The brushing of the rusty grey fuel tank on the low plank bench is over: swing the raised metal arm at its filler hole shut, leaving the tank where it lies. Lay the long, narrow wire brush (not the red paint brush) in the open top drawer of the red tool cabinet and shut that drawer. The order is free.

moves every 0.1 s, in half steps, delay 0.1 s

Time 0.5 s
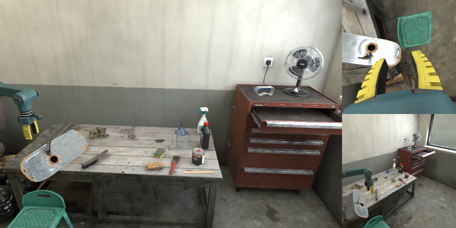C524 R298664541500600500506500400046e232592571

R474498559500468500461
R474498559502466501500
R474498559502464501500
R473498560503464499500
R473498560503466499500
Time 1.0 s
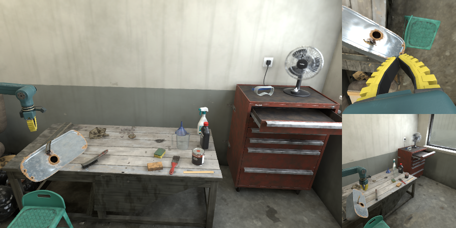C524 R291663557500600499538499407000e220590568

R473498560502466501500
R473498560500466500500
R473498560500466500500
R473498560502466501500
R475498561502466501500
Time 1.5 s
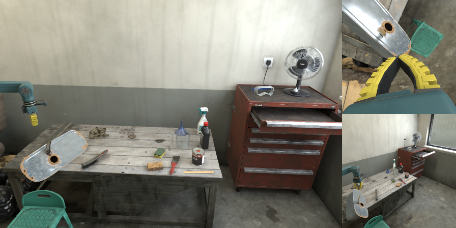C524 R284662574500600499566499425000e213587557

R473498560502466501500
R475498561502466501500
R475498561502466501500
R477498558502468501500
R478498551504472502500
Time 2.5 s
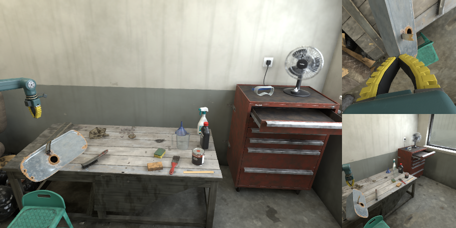C524 R274661598500600500593500463000e225586543

R500500500500500500500
R500504500
R500512500e499512502
R500522500e499524502
R500530500e500534500
R500538500e500540500
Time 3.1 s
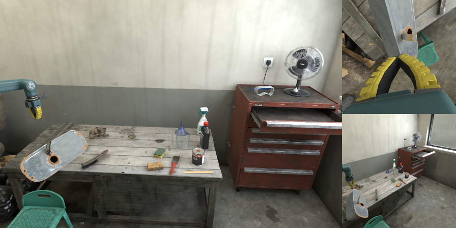C524 R274664598500600500593500463000e225589543

R501548498e499544502
R500554500e501544503
R500548500e501542503
R500540500e500540500
R500540500e500540500
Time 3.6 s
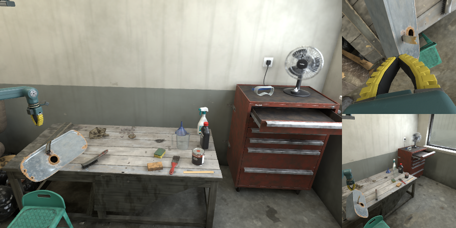C524 R274677598500600500593500463000e225600544

R500538500e500540500
R502538501e500540500
R500538500e500540500
R500540500e500540500
R500538500e500540500
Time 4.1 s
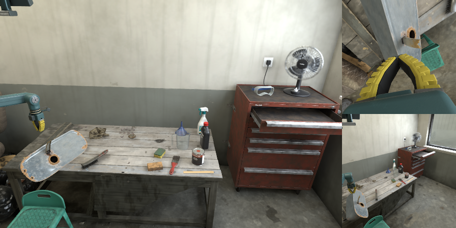C524 R274688598500600500593500463000e225612544

R500540500e500540500
R500540500e500540500
R500540500e500540500
R500538500e500540500
R500538500e500540500
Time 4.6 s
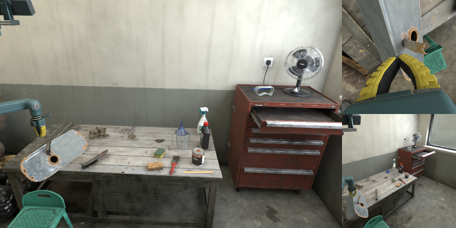C524 R274699598500600500593500463000e225623544

R500540500e500540500
R500538500e500540500
R500538500e500540500
R500532500e500538500
R500524500e498532499
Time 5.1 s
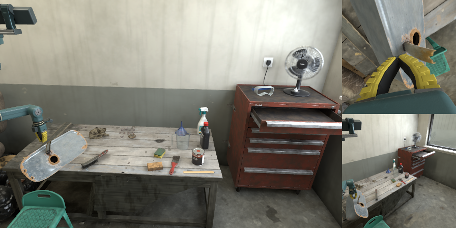C524 R274710598500600500593500463000e225634544

R500512500e500520500
R500504500
hold
hold
hold
hold
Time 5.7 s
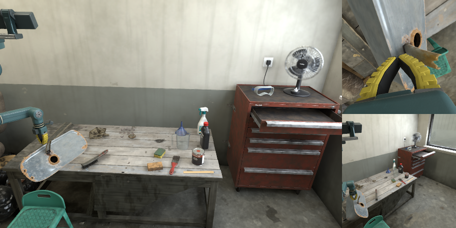C524 R274713598500600500593500463000e225638543

R512500493
R527500486
R537500482
R540502481
R545506480
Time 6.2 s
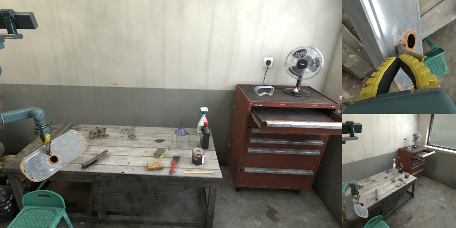C524 R280713595500600500593500463000e223639547

R553512477
R555522478
R550530479
R542538482
R535546483
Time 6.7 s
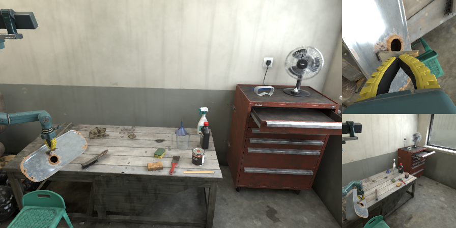C524 R293718589500600500593501463000e226643559

R526552488
R520554492
R522550491
R528538493500500500540
R534512516500508500540
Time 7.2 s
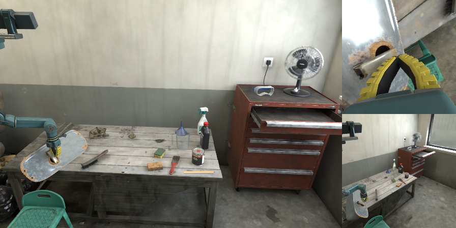C524 R300732585499600500593501463000e233646565

R537492542501518498540
R533486565501524498540
R523488573500526500531
R514492560500520500500
R509496537500512500500
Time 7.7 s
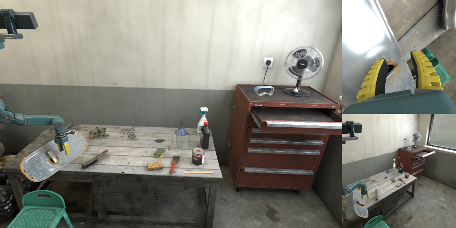C524 R309731600500600500584500446057e243647571

R502498514
hold
R500500500
hold
B501500500
B508500500
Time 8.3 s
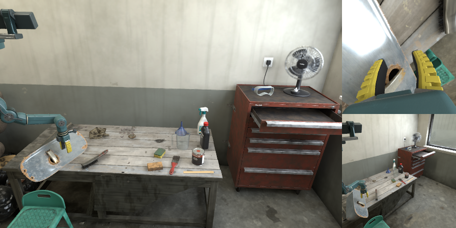C524 R309730603500600500583500444058e245646573

B522500500
B537499500
B549499499
B555499499
B556499500
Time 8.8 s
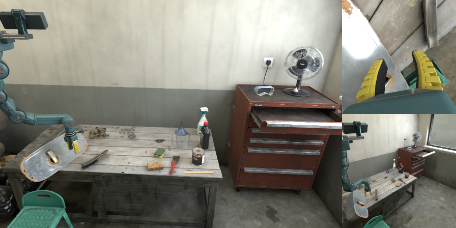C524 R327730602500600500583500443058e260646573

B553500500
B544499500
B531499500
B515500500
hold
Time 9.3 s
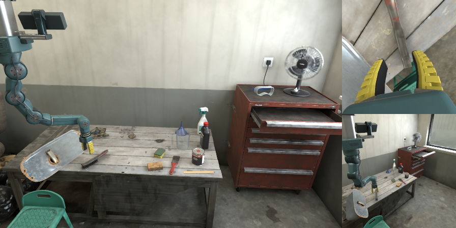C524 R351730600500600500583500444058e286646572

hold
hold
hold
hold
hold
R504514500
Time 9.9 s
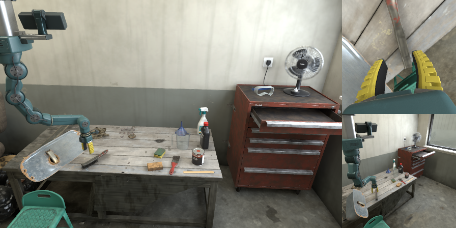C524 R350730601500600500583500444058e287646571

R509532500
R513550500
R516562499500502500500
R515562501
R513554502
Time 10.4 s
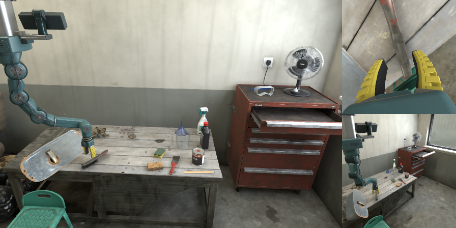C524 R353741600499600500582500443058e293647576

R504546500
R501542498
R500534500
R502522501
R500512500
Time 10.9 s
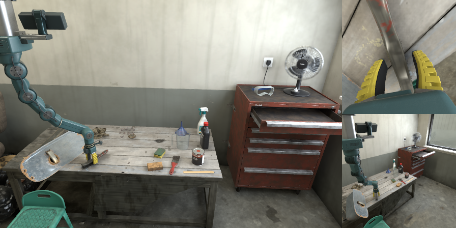C524 R355754601500600500582500443058e303645582

hold
hold
R500498500500500500460
R500500500500500500460
R500500500500500500460
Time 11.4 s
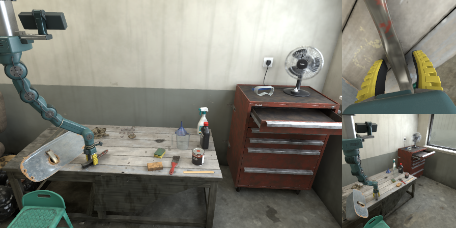C524 R355755601500600500582500443058e304645583

R500500500500500500460
R500500500500500500461
R500500500
hold
hold
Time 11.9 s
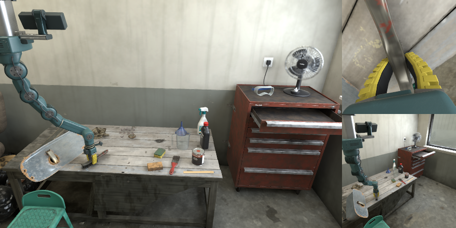C524 R355755601500600500582500443024e304645583

R500482500
R500460500
R500434500
R501412503500502500500
R506398510500508500500
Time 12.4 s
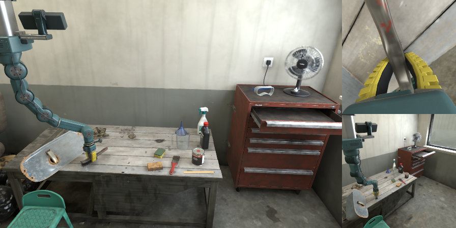C524 R355747601500600500582500443024e297646578

R510396516499514502500
R517398524499524502500
R521400530499530502500
R523400535500532500500
R524400538500534500500
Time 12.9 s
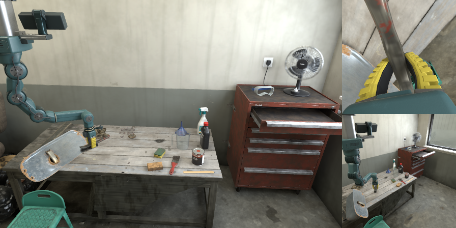C524 R357722604500600500573500432024e291644575

R525402536499536502500
R525402536499536502500
R524400538500536500500
R522402537500534500500
R525402536500534500500
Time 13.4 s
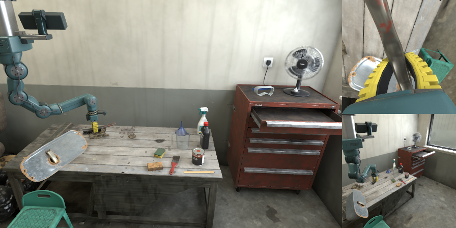C524 R364692615500600500544500410024e298640581

R525402536502534501500
R525402536501534503500
R524404534499534502500
R522408533500532500500
R517420528500530500500
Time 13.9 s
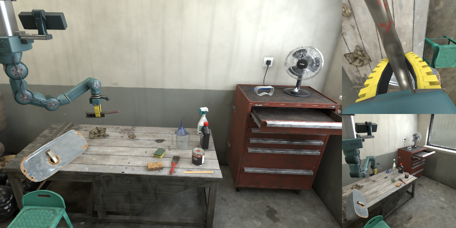C524 R370667624500600500516500401024e308630591

R512442521500522500500
R509464513500512500500
R504482506
hold
R500500500
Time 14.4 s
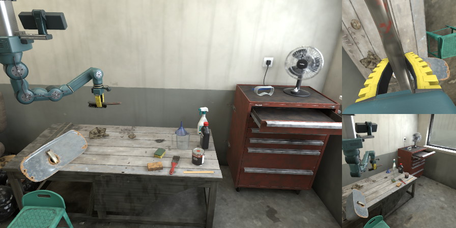C524 R374651630500600500495500400024e312617595

hold
hold
B501500500
B504500500
Re495492496 B509500500
B513500500
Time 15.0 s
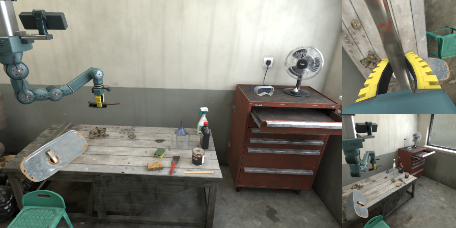C524 R374651630500600500495500400024e313617595

B516500500
B519500500
B523499500
B527499500
B530500500
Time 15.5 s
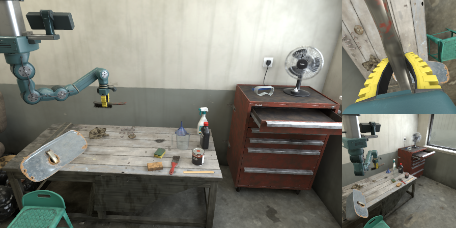C524 R385651629500600500495500400024e322617594

B533500500
B536499500
B539499500
B542500500
B545500500
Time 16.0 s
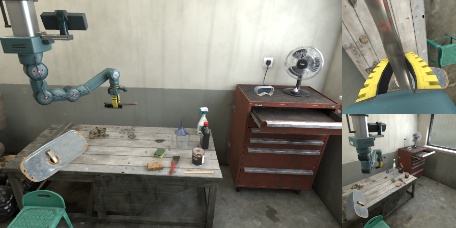C524 R403651628500600500495500400024e341617593

B548499500
B551499500
B553499500
B556499500
B558499500
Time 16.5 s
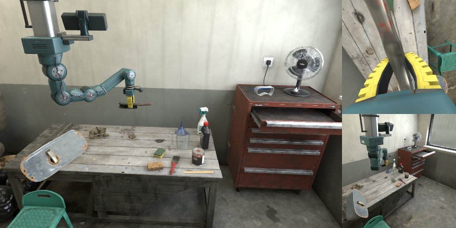C524 R433651627500600500495500400024e368617592

B561499500
B563499500
B564499500
B566499500
B568499500
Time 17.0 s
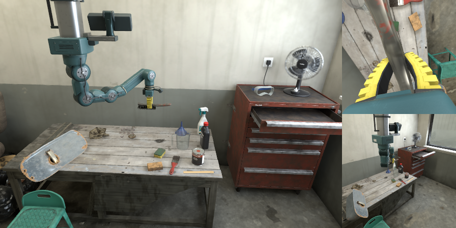C524 R467651625500600500495500400024e402617591

B569499500
B571499500
B572499500
B573499500
B573499500
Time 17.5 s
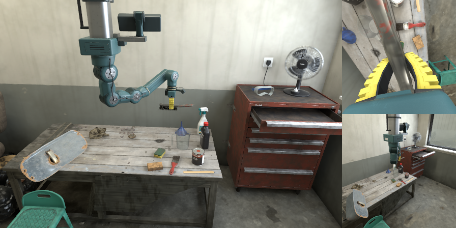C524 R506651623500600500495500400024e440617589

B574499501
B575499501
B575499500
B575499500
B575499500
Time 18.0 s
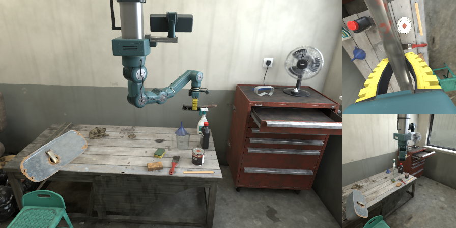C524 R548651622500600500496500400024e482617587

B575499500
B575498500
B575498500
B574499500
B572499500
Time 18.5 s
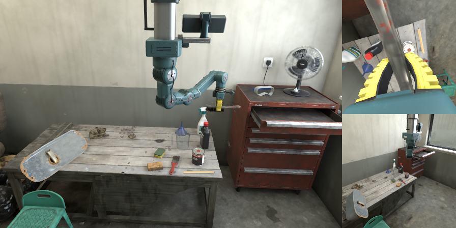C524 R585651620500600500496500400024e523617585

B571499500
B570499500
B569499500
B567499500
B566499500
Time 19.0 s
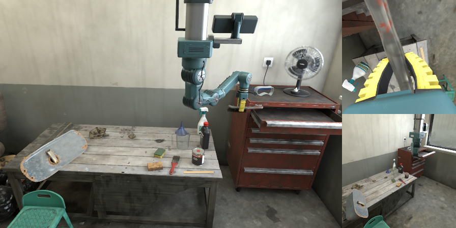C524 R628651618500600500496500400024e562617583

B564499500
B562499500
B560499500
B557499500
B555499500
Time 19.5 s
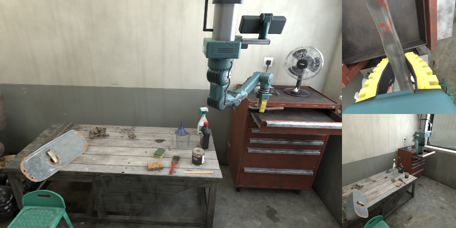C524 R662651616500600500496500400024e597617582

B552499500
B550499500
B547499500
B544500500
B541500500
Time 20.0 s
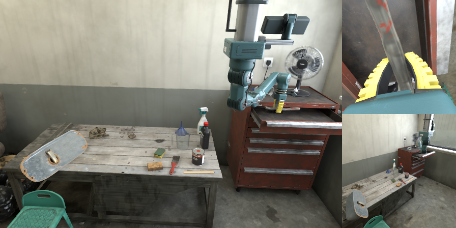C524 R690651615500600500496500400024e626617580

B538499500
B535499500
B532500500
B529500500
B525499500
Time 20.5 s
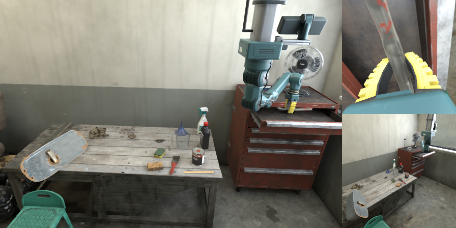C524 R710651614500600500496500400024e646617579

B521499500
B518500500
B515500500
B511500500
B507500500
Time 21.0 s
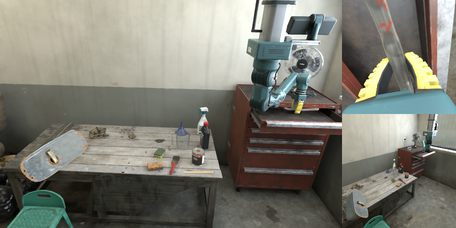C524 R720651614500600500496500400024e658617579

B504500500
hold
hold
hold
hold
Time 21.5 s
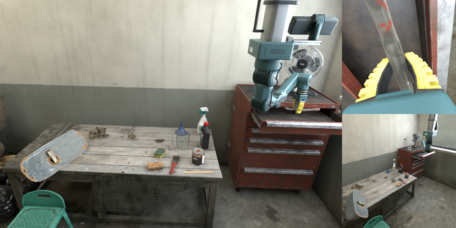C524 R721651614500600500496500400024e660617579

hold
R500518500
R500542500
R499566497
R499576497
R499572497
